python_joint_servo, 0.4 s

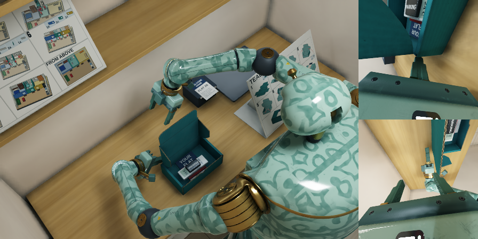R joints 96 -10 -95 52 124 -77 -13, 513 164 297, 8 38 -92, -99 -7 -12, 75. L joints 37 37 -49 59 135 -78 15, 478 213 49, 6 -82 -57, -5 57 -82, 0. Torso joints 463. Base. Camera -163 523 1365, 47 -31 -83, -60 -80 -5
right.servo_j([1.671, -0.181, -1.658, 0.914, 2.169, -1.348, -0.221])
right.gripper.move(0.075)
left.servo_j([0.652, 0.654, -0.847, 1.028, 2.358, -1.366, 0.258])
left.gripper.move(0.000)
torso.move(0.463)
base.move(0.000, 0.000, 0.000)

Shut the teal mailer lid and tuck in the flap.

right.servo_j([1.678, -0.151, -1.676, 1.012, 2.126, -1.309, -0.177])
left.servo_j([0.652, 0.655, -0.847, 1.029, 2.357, -1.365, 0.258])
